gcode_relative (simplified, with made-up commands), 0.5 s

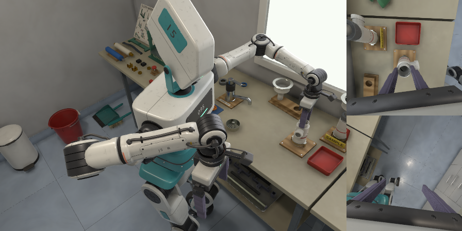R 336 -286 431, 0 0 -100, 0 -100 0, 128. L 473 414 164, 0 0 -100, -15 -99 0, 44. Base. Camera 535 -670 1133, -46 59 -67, 84 53 -11

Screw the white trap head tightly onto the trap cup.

T2 G91 G1 X-0.1 Y-0.5 Z0.0 A0.0 B0.0 C0.0 S55.4
